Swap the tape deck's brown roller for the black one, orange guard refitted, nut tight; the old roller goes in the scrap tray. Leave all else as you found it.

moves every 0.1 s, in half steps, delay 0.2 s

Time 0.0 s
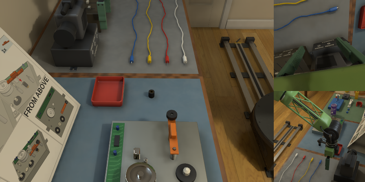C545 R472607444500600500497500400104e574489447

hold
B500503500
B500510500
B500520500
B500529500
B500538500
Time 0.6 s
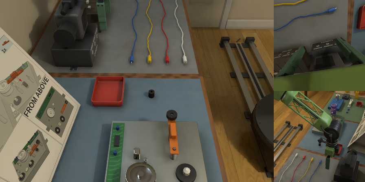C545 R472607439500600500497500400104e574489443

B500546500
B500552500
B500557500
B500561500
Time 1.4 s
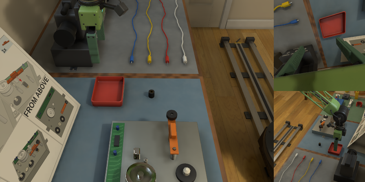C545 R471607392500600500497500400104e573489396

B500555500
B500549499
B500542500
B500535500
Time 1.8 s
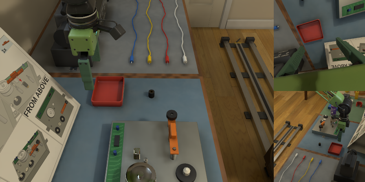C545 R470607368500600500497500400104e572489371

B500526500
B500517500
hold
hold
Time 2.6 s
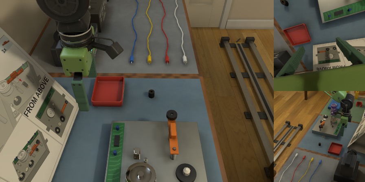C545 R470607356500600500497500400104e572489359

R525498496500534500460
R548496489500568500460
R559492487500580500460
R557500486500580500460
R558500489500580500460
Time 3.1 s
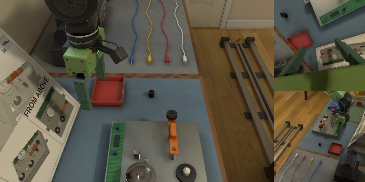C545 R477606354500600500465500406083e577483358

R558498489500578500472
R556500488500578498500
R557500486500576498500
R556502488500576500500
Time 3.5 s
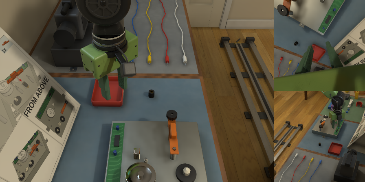C545 R489607352500600500417500444033e585476356

R556502488500576500500
R554502488498576500500
R554504488498576500500
R554504488500576500500
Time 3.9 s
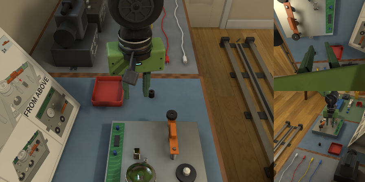C545 R502607349500600500400500499033e592470355

R554506488500576498500
R552510488500576498500
R552514490500576500500
R538514490500558500500
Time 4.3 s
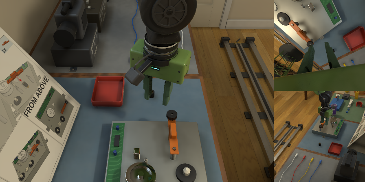C545 R514608346500600500416500554033e598465354

R517508496500526500500
R502502500500506500500
hold
hold
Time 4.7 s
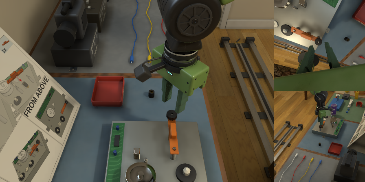C545 R520611345499600500439499579033e600464353

R501530496
R499556492
R499552494
R502526498
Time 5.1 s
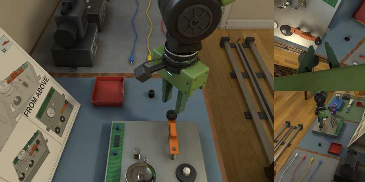C545 R520615344500600500439500579033e596466352

R500508500
hold
R500500502
R500500502500500500467
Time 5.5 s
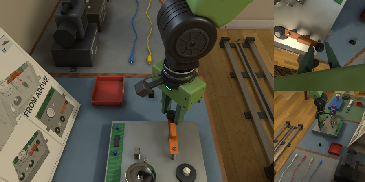C545 R520620344500600500439500579033e594468352

hold
hold
hold
hold
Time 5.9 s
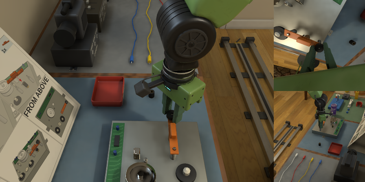C545 R520620344500600500439500579024e594468352

hold
R500498500500482500500
R500498500500450500500
R500498500500426500500
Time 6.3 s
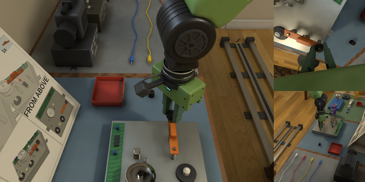C545 R520620344500600500437500578023e594468352

R500498500500420500500
R500498500500420500500
R500498500500420500500
R500498500500420500500
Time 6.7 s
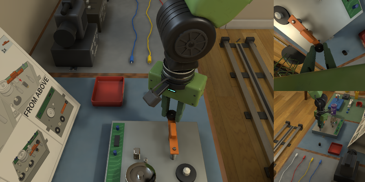C545 R520620344500600500406500534023e594468352

R500498500500420500500
R500498500500418500500
R500498500500418500500
R500498500500420500500
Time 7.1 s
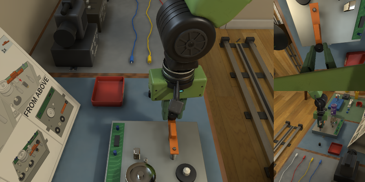C545 R520620344500600500404500474023e594468352

R500496500500420500500
R502496500500420500500
R502496500500420500500
R502496500500420500500
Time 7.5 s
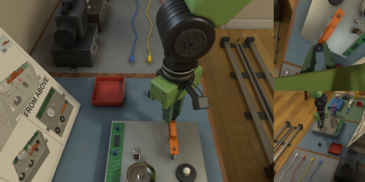C545 R520620344500600500437500422023e594468352

R502496500500420500500
R502496500500420500500
R502496500500420500500
R502496500500420500500
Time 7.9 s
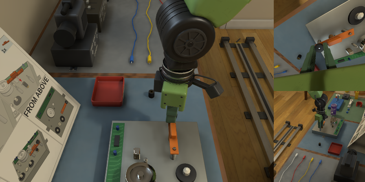C545 R520620344500600500493500400023e594468352

R502496500500418500500
R502496500500418500500
R502494500500420500500
R502494500500420500500
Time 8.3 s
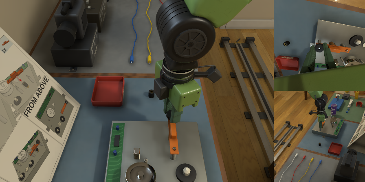C545 R520620344500600500553500415023e594468352

R502494500500420500500
R502494500500420500500
R502494502500420500500
R502494502500420500500
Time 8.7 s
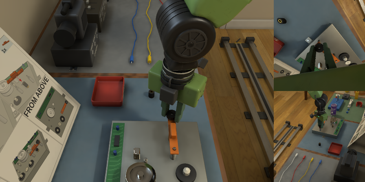C545 R520620344500600500592500461023e594468352

R500494500500420500500
R500494500500420500500
R500494500500420500500
R500494502500420500500
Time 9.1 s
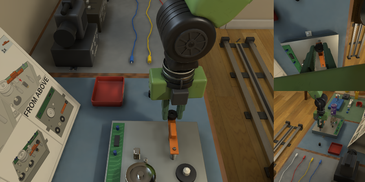C545 R520620344500600500598500521023e594468352

R500494502500420500500
R500494502500424500500
R500494500500454500500
R500494500502484500500
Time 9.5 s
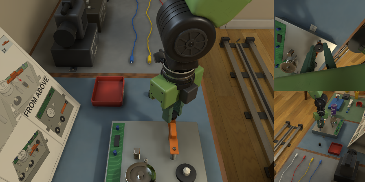C545 R520620344500600500568501574023e594468352

hold
hold
R500494502500500500510
R500494502500500500507
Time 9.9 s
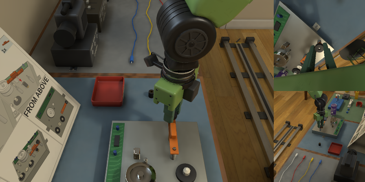C545 R520620344500600500557500582023e594468352

hold
hold
R500500498500504498500
R500490498500516500500
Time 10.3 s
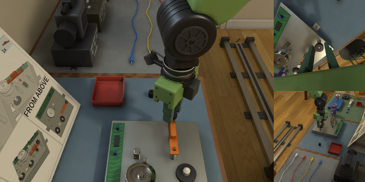C545 R520619344500600500557500582031e595468352

R500482500500532500500
R502486500500554500500
R500496500500572500500
R500500500500578500500
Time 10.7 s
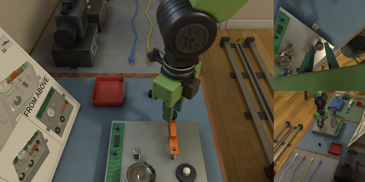C545 R520617344500600500571500571031e596467352

R500498500500580500500
R500500500500580500500
R500500500500580500500
R500500500500580500500
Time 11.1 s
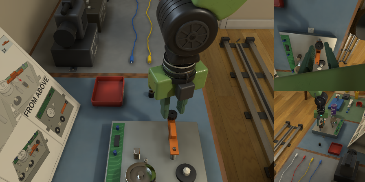C545 R520617344500600500598500518031e596466352

R500500500500580500500
R500500500500580500500
R500500500500580500500
R500500500500580500500
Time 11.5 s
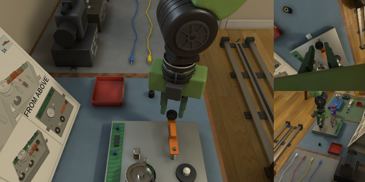C545 R520617344500600500591500458031e596466352

R500500500500580500500
R500500500500580500500
R500500500500580500500
R500500500500580500500
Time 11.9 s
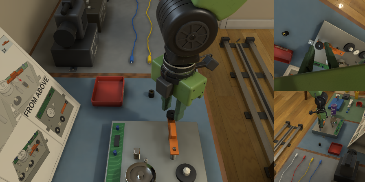C545 R520617344500600500550500413031e596467352

R500500500500580500500
R500500500500580500500
R500500500500580500500
R500500500500580500500
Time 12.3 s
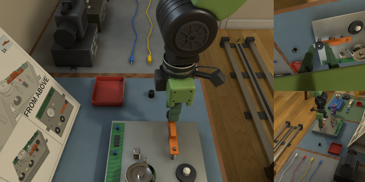C545 R520617344500600500491500400031e596467352

R500500500500580500500
R500500500500580500500
R500500500500580500500
R500500500500580502500
